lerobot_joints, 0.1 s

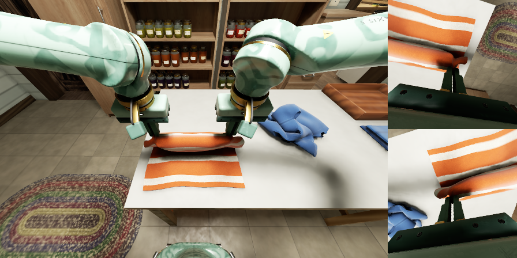R joints 131 33 -105 122 -106 94 -123, 441 -107 145, 14 0 -99, 0 100 0, 7. L joints 133 34 -107 123 130 -92 113, 438 115 144, 14 0 -99, -1 100 0, 4. Torso joints 217. Base. Head 0 49. Camera 199 0 428, 66 0 -75, 0 -100 0
{"right_j1.pos": 131.0, "right_j2.pos": 32.8, "right_j3.pos": -104.6, "right_j4.pos": 121.8, "right_j5.pos": -106.4, "right_j6.pos": 93.9, "right_j7.pos": -122.6, "right_grip.pos": 6, "left_j1.pos": 133.1, "left_j2.pos": 34.0, "left_j3.pos": -106.9, "left_j4.pos": 123.0, "left_j5.pos": 130.0, "left_j6.pos": -91.7, "left_j7.pos": 112.5, "left_grip.pos": 4, "t1.pos": 217.4, "forward.pos": 0.0, "left.pos": 0.0, "turn_left.pos": 0.0, "pan.pos": 0.1, "tilt.pos": 48.6}

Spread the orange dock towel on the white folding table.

{"right_j1.pos": 129.0, "right_j2.pos": 33.4, "right_j3.pos": -104.7, "right_j4.pos": 126.7, "right_j5.pos": -107.5, "right_j6.pos": 92.7, "right_j7.pos": -117.7, "right_grip.pos": 6, "left_j1.pos": 132.1, "left_j2.pos": 34.5, "left_j3.pos": -107.9, "left_j4.pos": 127.8, "left_j5.pos": 128.2, "left_j6.pos": -89.6, "left_j7.pos": 115.7, "left_grip.pos": 0, "t1.pos": 217.4, "forward.pos": 0.0, "left.pos": 0.1, "turn_left.pos": 0.0, "pan.pos": 0.2, "tilt.pos": 48.6}
